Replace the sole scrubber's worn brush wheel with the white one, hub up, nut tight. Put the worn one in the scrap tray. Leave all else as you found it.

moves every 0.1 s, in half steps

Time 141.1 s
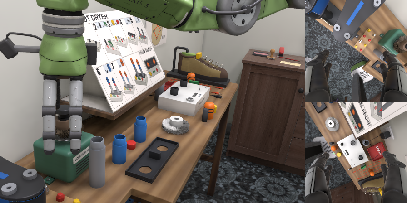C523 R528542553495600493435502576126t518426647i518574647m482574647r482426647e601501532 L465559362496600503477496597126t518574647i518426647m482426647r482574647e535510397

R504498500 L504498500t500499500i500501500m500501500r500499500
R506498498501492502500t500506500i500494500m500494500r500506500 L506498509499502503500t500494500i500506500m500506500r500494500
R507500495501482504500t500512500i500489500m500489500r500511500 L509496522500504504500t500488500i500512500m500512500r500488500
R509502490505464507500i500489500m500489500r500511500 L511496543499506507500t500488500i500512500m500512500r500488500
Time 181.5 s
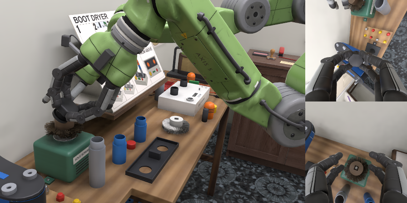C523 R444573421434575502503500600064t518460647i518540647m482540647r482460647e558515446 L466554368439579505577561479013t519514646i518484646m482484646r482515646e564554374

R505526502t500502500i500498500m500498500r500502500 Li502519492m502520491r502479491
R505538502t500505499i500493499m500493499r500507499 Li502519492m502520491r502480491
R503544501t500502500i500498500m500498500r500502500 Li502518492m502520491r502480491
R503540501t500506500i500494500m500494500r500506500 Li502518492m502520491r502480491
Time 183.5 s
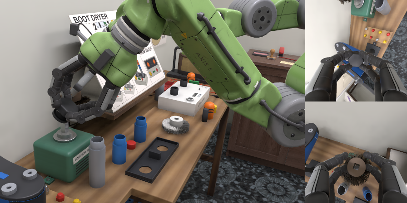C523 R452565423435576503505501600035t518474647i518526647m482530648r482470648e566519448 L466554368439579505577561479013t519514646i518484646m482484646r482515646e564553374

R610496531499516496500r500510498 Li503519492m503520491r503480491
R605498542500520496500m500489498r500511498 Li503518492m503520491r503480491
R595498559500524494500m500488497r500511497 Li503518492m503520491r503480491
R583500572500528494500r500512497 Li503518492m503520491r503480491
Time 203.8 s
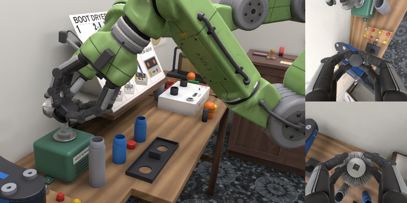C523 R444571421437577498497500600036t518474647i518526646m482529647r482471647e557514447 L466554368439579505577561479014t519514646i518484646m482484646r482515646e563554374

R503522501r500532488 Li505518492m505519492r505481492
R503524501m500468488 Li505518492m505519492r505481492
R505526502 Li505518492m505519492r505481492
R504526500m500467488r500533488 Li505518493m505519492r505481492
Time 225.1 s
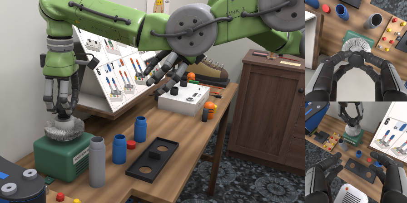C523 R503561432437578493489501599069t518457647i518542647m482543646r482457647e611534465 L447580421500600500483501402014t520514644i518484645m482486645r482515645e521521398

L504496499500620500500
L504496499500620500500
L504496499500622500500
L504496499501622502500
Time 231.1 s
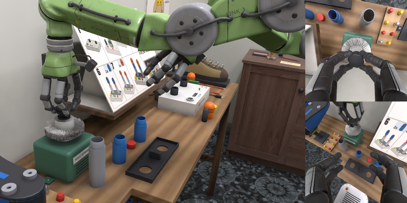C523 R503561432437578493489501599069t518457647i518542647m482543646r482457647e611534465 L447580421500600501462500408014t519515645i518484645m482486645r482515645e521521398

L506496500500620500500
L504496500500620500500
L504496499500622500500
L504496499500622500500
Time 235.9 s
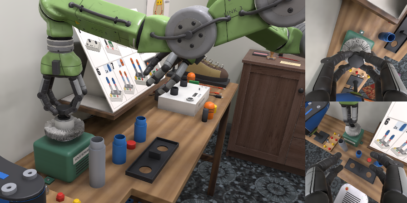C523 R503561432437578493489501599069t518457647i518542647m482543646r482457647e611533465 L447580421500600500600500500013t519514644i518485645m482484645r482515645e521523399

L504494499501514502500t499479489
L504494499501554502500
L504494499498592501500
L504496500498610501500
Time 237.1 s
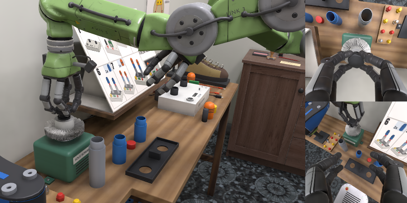C523 R503561432437578493489501599069t518457647i518542647m482543646r482457647e611533465 L447580421500600500458500409012t519514644i518485645m482484645r482516645e521521398

L504496500500610500500
L504496500501612502500
L504494500501610502500
L504494500500610500500e498494501
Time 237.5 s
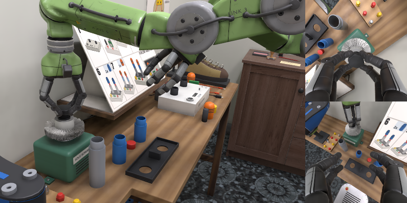C523 R503561432437578493489501599069t518457647i518542647m482543646r482457647e611533465 L447580421500600500405500469012t519514644i518485645m482484645r482516645e521520398

L504496500500604500500i501535479m501536479r501464479
L504496500500588500500
L504494500500570500500
L504494500500556500500
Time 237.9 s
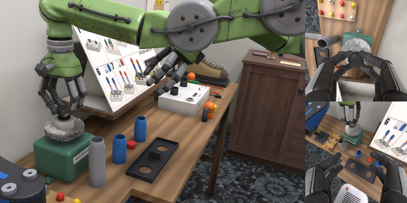C523 R503561432437578493489501599069t518457647i518542647m482543646r482457647e611533465 L447580421500600500406500534012t520514644i518485645m482484645r482516645e521519398

L504494500500546500500
L504494500500544500500i501535479m501535479r501464479
L504496500500544500500i501535479m501535479r501464479
L504494500500542500500
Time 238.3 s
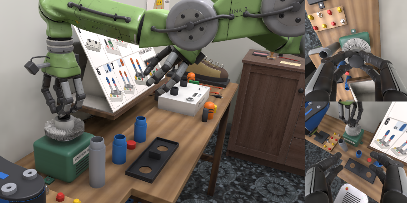C523 R503561432437578493489501599069t518457647i518542647m482543646r482457647e611533465 L447580421501600500422500563012t520514644i518485645m482484645r482516645e521519398

L504494500500542500500
L504496500500544500500
L504494500500542500500
L504494500500530500500
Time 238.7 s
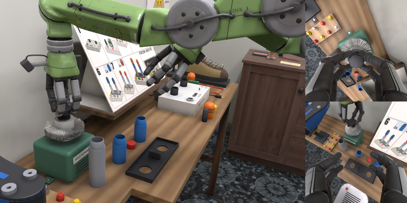C523 R503561432437578493489501599069t518457647i518542647m482543646r482457647e611533465 L447580421501600500445500583012t520513644i518485645m482486645r482516645e521518398

L504496500500520500500
L503496501500518500500
L503496501498518501500
L503494501498518501500
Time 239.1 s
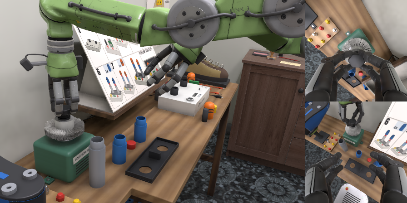C523 R503561432437578493489500599069t518457647i518542647m482543646r482457647e611533465 L447580421500600500455500589011t522512644i518485645m482488644r482516645e521518398

L503496501500518500500
L503496501500518500500
L503494501500518500500
L501494502500520500500
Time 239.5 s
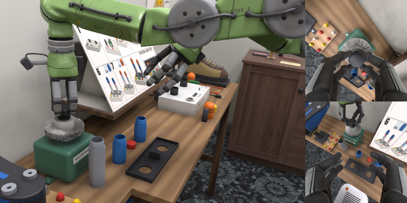C523 R503561432437578493489501599069t518457647i518542647m482543646r482457647e611533465 L447580421500600500464500593010t523511643i518485645m482490644r482516645e521518398

L503498501500494500500
hold
L503498501500498500500
hold
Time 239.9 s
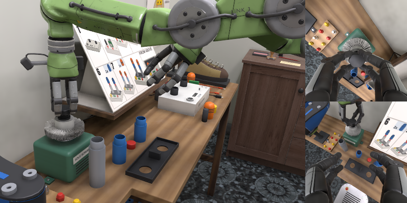C523 R503561432437578493489501599069t518457647i518542647m482543646r482457647e611533465 L448580421500600500461500592010t523511643i518485645m482490644r482515645e522518398

hold
Lt496483491i500532482m500526484r500469483
Lt495495497i500517492m500511493r500484492
Lt495508502i500497500m500493501r500503500
Lt495513503i500490502m500486503r500510502
Lt496515503i500490502m500484503r500511502
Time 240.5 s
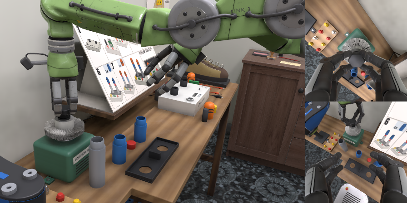C523 R503561432437578493489501599069t518457647i518542647m482543646r482457647e611533465 L447580421500600500462500592016t521515644i518483645m482487644r482516645e521518398

Lt498511502i500490501m500486502r500511502
Lt499504500i500496500m500494500r500504500
Lt500499500i500499500m500500499
Li500502500r500498500
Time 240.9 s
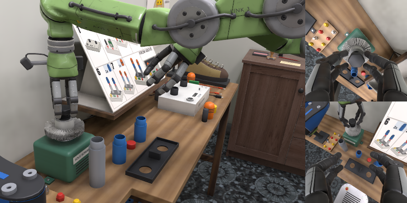C523 R503561432437578493489501599069t518457647i518542647m482543646r482457647e611533465 L447580421500600500462500593037t518526647i518473647m482473646r482526646e521518399

Lm500502500
L504490499t500505500i500495500m500495500r500505500
L502478499
L505460496499498503500
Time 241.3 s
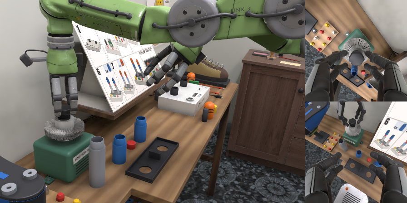C523 R503561432437578493489501599069t518457647i518542647m482543646r482457647e611533465 L447577421500600500462500592044t518530647i518470647m482470646r482530647e521517398

L510442487499496507500t500505500i500495500m500495500r500505500
L518440471499494513500t500504500i500496500m500496500r500505500
L528456448498488522500t500504500i500496500
L538472433499484529500i500497500m500497500r500503500
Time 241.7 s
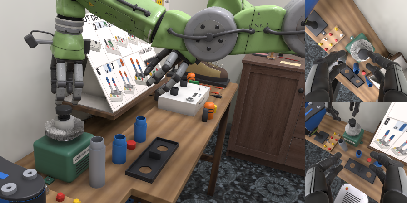C523 R503561432437578493489501599069t518457647i518542647m482543646r482457647e611533465 L451567413487599499456495590052t518534647i518466647m482466646r482534646e529523395

L540478428499482530500
L537480427500482532500t500502500i500498500m500498500r500502500
L536482429502484532500
L538484429502484532500t500502500i500498500m500498500r500502500
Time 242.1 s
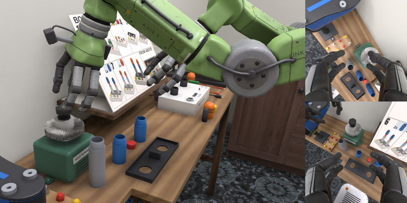C523 R503561432437578493489501599069t518457647i518542647m482543646r482457647e611533465 L458563397463593498448482584056t518536647i518464647m482464646r482536646e547536386

L537482427502484532500
L536484434503484529500t500501500i500498500m500498500
L531486442504486526500r500501500
L524488453503490523500
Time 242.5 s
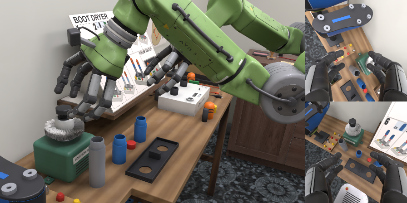C523 R503561432437578493489501599069t518457647i518542647m482543646r482457647e611533465 L464559384445583496445468577059t518537647i518463647m482463646r482537646e563545380

L517490467502494514500
L510494483501496508500
L506498493
hold
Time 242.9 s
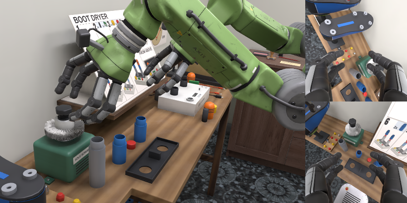C523 R503561432437578493489501599069t518457647i518542647m482543646r482457647e611533465 L465558380441580495445464575059t518537647i518462647m482462646r482537646e568548379

hold
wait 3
L503498503
hold
hold
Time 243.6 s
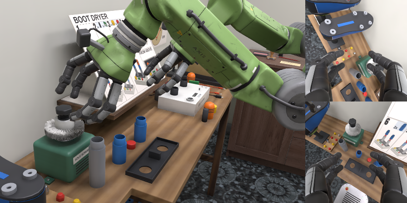C523 R503561432437578493489501599069t518457647i518542647m482543646r482457647e611533465 L465558380441580495445464576059t518537647i518462647m482462646r482537646e568548379

hold
hold
hold
hold
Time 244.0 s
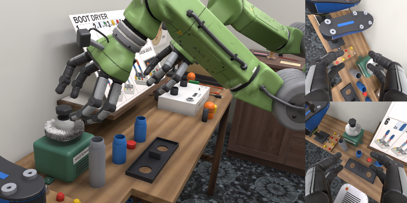C523 R503561432437578493489501599069t518457647i518542647m482543646r482457647e611533465 L465558380441580495445464576059t518537647i518462647m482462646r482537646e568548379

hold
hold
hold
hold
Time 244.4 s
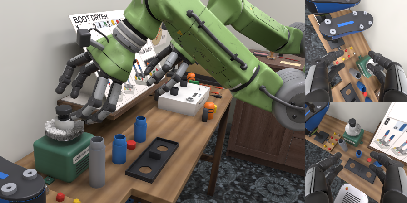C523 R503561432437578493489501599069t518457647i518542647m482543646r482457647e611533465 L465558380441580495445464576059t518537647i518462647m482462646r482537646e568548379

done
